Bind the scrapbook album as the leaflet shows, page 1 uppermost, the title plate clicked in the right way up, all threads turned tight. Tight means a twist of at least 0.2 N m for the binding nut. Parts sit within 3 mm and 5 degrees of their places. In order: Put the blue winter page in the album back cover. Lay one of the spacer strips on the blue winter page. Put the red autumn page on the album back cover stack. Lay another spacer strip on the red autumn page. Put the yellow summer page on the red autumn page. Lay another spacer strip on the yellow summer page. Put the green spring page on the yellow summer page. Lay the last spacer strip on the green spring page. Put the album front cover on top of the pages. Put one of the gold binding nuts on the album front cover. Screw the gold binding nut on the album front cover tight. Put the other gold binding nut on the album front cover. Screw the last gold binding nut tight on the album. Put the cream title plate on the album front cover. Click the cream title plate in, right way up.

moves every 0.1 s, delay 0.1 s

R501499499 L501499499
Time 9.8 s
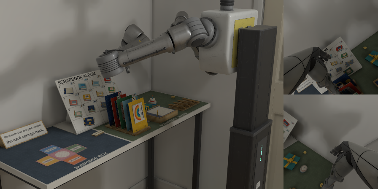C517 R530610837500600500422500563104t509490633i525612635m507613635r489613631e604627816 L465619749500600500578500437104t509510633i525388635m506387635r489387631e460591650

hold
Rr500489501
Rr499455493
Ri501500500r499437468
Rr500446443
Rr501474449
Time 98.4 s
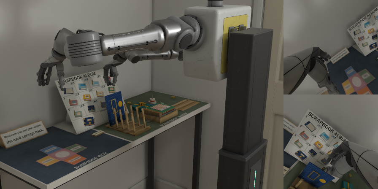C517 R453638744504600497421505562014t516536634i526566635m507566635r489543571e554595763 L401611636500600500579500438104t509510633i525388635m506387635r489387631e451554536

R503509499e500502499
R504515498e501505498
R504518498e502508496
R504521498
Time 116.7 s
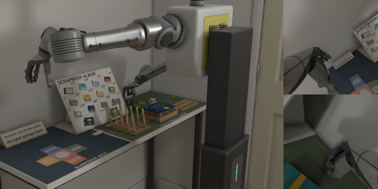C517 R474692831500600500408500539016t516534634i526566635m506567635r489546560e566602783 L385611649500600500579500438104t509510633i525388635m506387635r489387631e435554548

R502493499t500514495
R501486500t500513496i498493497m500493497
R501477500t500513497
R502470499500499500500t500514496
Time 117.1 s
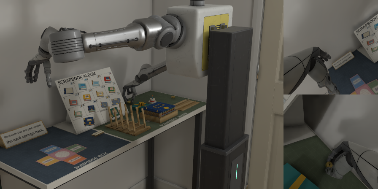C517 R474688831500600500408500539017t516534634i525567635m506567635r488547560e569599785 L385611649500600500579500438104t509510633i525388635m506387635r489387631e435554548

R503467495500493500500t500518494i499491497m500492497
R504467491500485500500t500520494
R507467485500473500500t500519494m500491497
R510468479499462499500t500519494
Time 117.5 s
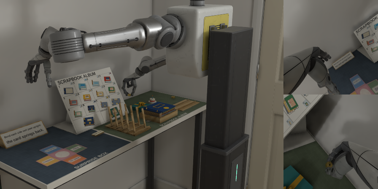C517 R474676829500600501404499529017t516534634i526566635m506567635r488547560e574592789 L385611649500600500579500438104t509510633i525388635m506387635r489387631e435554548

R511467475499455499500t500517494
R510467473499452500500t499515495i498492498m500492497
R510471471498451500500t499514496i498493498m500493497
R511477470498452500500t499513496
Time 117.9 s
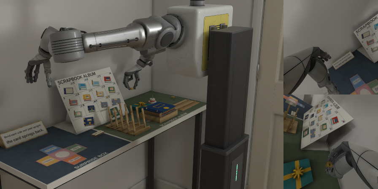C517 R479662818500600502408500460017t516534634i526567635m507567635r488547560e574580794 L385611649500600500579500438104t509510633i525388635m506387635r489387631e435554548

R513486467498452499500t499512496i499493498m500494497
R514492465499452499500t499512496i499494498e473499497
R514497465499452499500t499511497e471498496
R514499464499452499500t499514496i499493498
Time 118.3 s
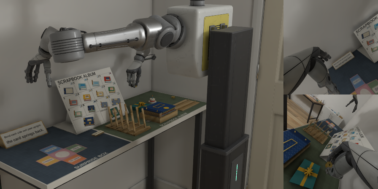C517 R484657806499600501448500414017t516533634i526566635m507567635r488547560e569579794 L385611649500600500579500438104t509510633i525388635m506387635r489387631e435554548

R514499464499452499500t499518495i498492498m500492497
R515499464499452499500t499519494i498491497
R515500464500452499500t499518494e478500495
R514502464500452499500t499515495i499492497
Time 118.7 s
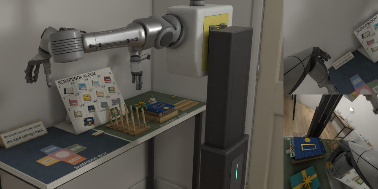C517 R490656792499600501516501401017t516534634i526567635m507567635r488547560e561579793 L385611649500600500579500438104t509510633i525388635m506387635r489387631e435554548

R514505466500452499500t499514496i499493498m500493497
R513510467500452499500t498513496
R513515468500452499500t498513496i499494498e477501493
R512519469500453499500t498512496m499494498e476497493
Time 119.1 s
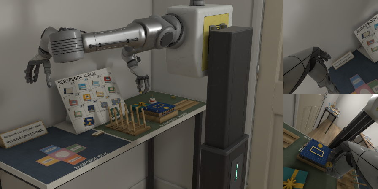C517 R495659777499600501577501436017t516534634i526566635m507567635r488547560e555581791 L385611649500600500579500438104t509510633i525388635m506387635r489387631e435554548

R511519473500458499500t498512497e478501492
R510518477500465499500t498512497e480498493
R508516485500477499500t499513496i498494498e485498495
R505514493500488500500t499514496
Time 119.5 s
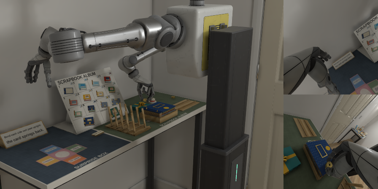C517 R500668765500600501600500497017t516533634i526566635m506567635r488547560e546579788 L385611649500600500579500438104t509510633i525388635m506387635r489387631e435554548

R503511498499495500500t498513496
R502507500t498512496
R501503500t498512496
Rt498512496
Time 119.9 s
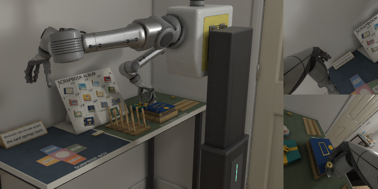C517 R501672764500600500600500505017t516533634i525566635m506567635r488547560e545581787 L385611649500600500579500438104t509510633i525388635m506387635r489387631e435555548

Rt498514496i499493498m500493497
Rt498517495i499492498m500492497
R502500500t499518494i499491497m500491496
R502502500t499518494
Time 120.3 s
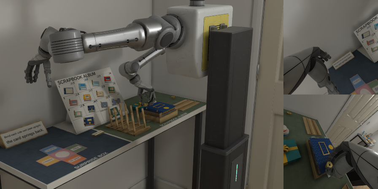C517 R500673764500600500600500504017t516534634i526566635m506567635r488547560e545581787 L385611649500600500579500438104t509510633i525388635m506387635r489387631e435555548

R502503500t498516495
R502504500t498515496i498492498m500492497
R502505500t498515496
R502505500t498515496i498493498
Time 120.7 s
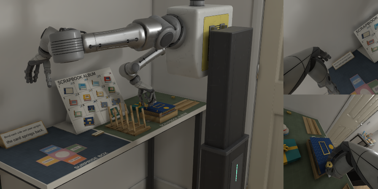C517 R501674764500600500600500504016t516534634i526566635m506566635r488547560e545582786 L385611649500600500579500438104t509510633i525388635m506387635r489387631e435555548

R501504501t498514496i499494498m500494498
R501502501t497510497i499495498m500496498
Rt497508498i499497499m500497499
R502500500t497506498
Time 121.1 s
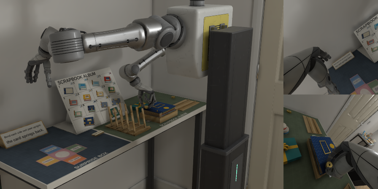C517 R501676764500600500600500504017t516533634i526566635m506567635r488547560e545583786 L385611649500600500579500438104t509510633i525388635m506387635r489387631e435555548

Rt497506498r500499501
Rt497506498
R501499500t498509498i499496499
Rt498513496i499494498m500494497
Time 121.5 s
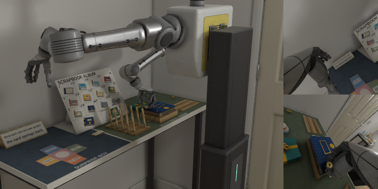C517 R501676764500600500600500504018t516532634i526566635m506567635r488546561e545583786 L385611649500600500579500438104t509510633i525388635m506387635r489387631e435555548

R501500500t498515496i499493498
R501501500500507500500t498514496
R501501500500519500500t498513496m500494498r500501499
R502500501500534500500t498513496
